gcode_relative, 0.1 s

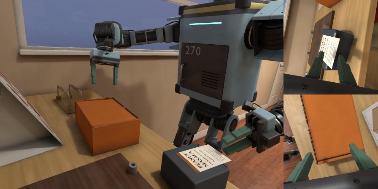R 517 -102 177, 13 33 -93, 99 -6 12, 80. L 351 349 96, 86 -32 -40, -42 2 -91, 30. Base. Camera 778 557 346, -53 -79 -29, -84 54 7

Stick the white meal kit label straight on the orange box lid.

T2 G91 G1 X6.6 Y-2.3 Z-4.0
